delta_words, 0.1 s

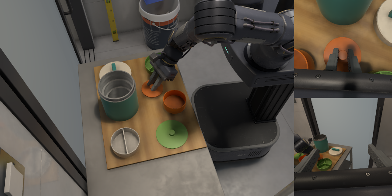R 135 564 1092, -79 11 -60, -60 0 80, 110. L -27 867 650, -49 83 -27, -49 0 87, 20. Base. Camera 1685, -5 83 56, 100 6 0

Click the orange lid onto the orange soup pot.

R right 0 tipaway 0 L right 8 up 36 near 4 ccw 3 close 20
